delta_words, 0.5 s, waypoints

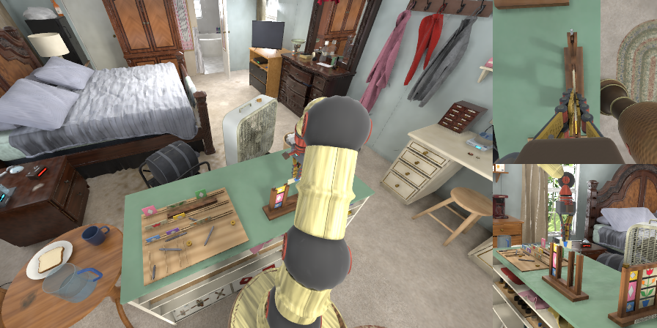R 254 685 636, 7 100 3, 40 0 -92, 3. Base. Camera 950, 0 69 72, 100 0 0

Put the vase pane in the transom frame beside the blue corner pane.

R left 1 down 9 tipnear 1 tipleft 2 close 3 B501500500
